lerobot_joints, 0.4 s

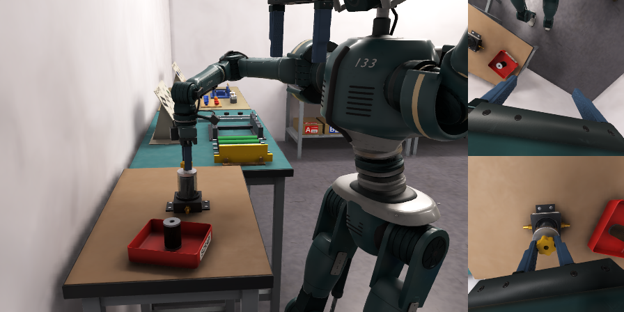R joints 88 72 -98 113 -95 81 -128, 398 -338 140, 0 -1 -100, 19 98 -1, 34. L joints 153 35 -120 95 -41 99 -130, 377 177 487, 0 0 -100, 0 100 0, 110. Torso joints 478. Base. Camera 744 728 527, -40 -86 -31, -91 42 0
{"right_j1.pos": 87.9, "right_j2.pos": 72.1, "right_j3.pos": -98.0, "right_j4.pos": 113.3, "right_j5.pos": -95.0, "right_j6.pos": 81.4, "right_j7.pos": -127.6, "right_grip.pos": 31, "left_j1.pos": 153.5, "left_j2.pos": 35.1, "left_j3.pos": -120.4, "left_j4.pos": 95.1, "left_j5.pos": -40.8, "left_j6.pos": 98.7, "left_j7.pos": -130.2, "left_grip.pos": 100, "t1.pos": 478.3, "forward.pos": 0.0, "left.pos": 0.0, "turn_left.pos": 0.0}

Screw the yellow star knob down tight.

{"right_j1.pos": 87.6, "right_j2.pos": 72.4, "right_j3.pos": -97.5, "right_j4.pos": 113.2, "right_j5.pos": -94.8, "right_j6.pos": 81.1, "right_j7.pos": -73.1, "right_grip.pos": 22, "left_j1.pos": 153.5, "left_j2.pos": 35.0, "left_j3.pos": -120.4, "left_j4.pos": 95.0, "left_j5.pos": -40.7, "left_j6.pos": 98.8, "left_j7.pos": -130.2, "left_grip.pos": 100, "t1.pos": 477.7, "forward.pos": -0.2, "left.pos": -0.1, "turn_left.pos": 0.0}
